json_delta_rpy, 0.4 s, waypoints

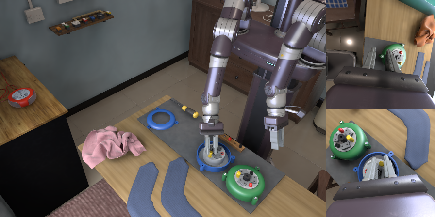R 492 78 92, 39 47 -79, 77 -64 0, 21. L 329 267 168, 26 45 -85, 96 -6 26, 29. Base. Camera 1125 474 976, -50 -55 -67, -74 67 0

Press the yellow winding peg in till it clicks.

{"right": {"position": {"x": 0.3, "y": -1.0, "z": 25.3}, "rotation": {"roll": 0.1, "pitch": 0.1, "yaw": 0.1}}, "left": {"position": {"x": 0.0, "y": -0.1, "z": 0.0}}, "base": {"forward": 0.1, "left": 0.0, "turn_left": 0.0}}
